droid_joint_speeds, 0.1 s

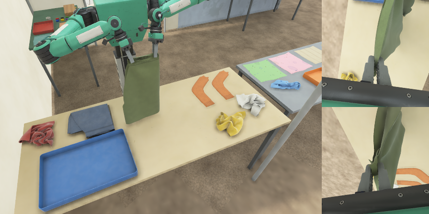R joints 88 35 -72 124 -102 91 0, 502 -58 1272, 34 23 -91, -94 9 -33, 11. L joints 121 38 -108 125 91 -65 0, 500 81 1273, 33 -19 -92, -94 -7 -32, 6. Torso joints 814. Base. Camera 1457 -233 1870, -66 23 -72, 36 93 -2

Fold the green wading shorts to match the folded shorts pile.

[-0.03, 0.02, -0.03, 0.04, -0.04, -0.02, 0.01, 0.94, 0.00, -0.01, -0.06, 0.02, -0.05, 0.05, 0.03, 0.94, 0.084, 0.000, 0.000, 0.00]
